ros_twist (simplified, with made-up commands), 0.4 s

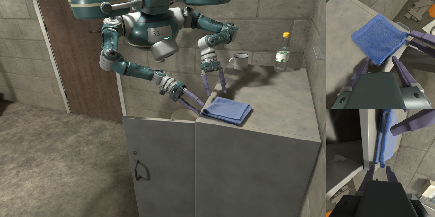R 467 31 938, 75 49 -45, 33 32 89, 34. L 408 152 958, 50 -3 -86, -6 -100 0, 68. Camera 1237 -397 1435, -82 29 -49, 36 93 -7

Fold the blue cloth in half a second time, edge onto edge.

right_twist: {linear: {x: 0.039, y: 0.028, z: -0.008}, angular: {x: 0.05, y: -0.20, z: 0.03}}
right_gripper: {position: 0.030}
left_twist: {linear: {x: 0.000, y: 0.000, z: 0.000}, angular: {x: 0.00, y: 0.00, z: 0.00}}
left_gripper: {position: 0.068}
